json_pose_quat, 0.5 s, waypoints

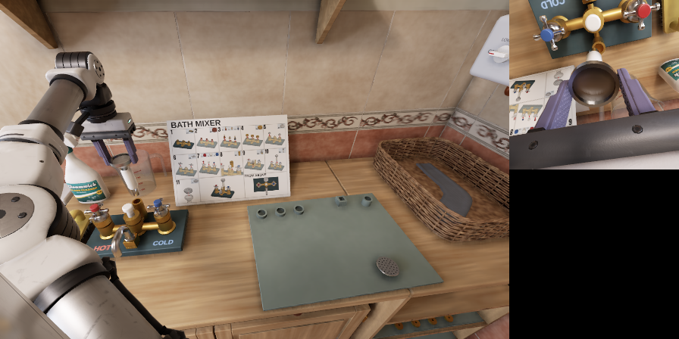R 513 583 1135, 0 0 -100, -56 83 0, 56. Base. Head 28 37. Camera 247 41 1473, 70 37 -61, 47 -88 0
{"arm": {"position": [0.513, 0.583, 1.135], "rotation": [0.001, -0.296, 0.955, -0.002], "gripper": 0.056}, "base": [0.000, 0.000, 0.000], "head": [0.487, 0.651]}

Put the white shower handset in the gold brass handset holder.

{"arm": {"position": [0.508, 0.591, 1.114], "rotation": [0.000, -0.293, 0.956, 0.001], "gripper": 0.046}}
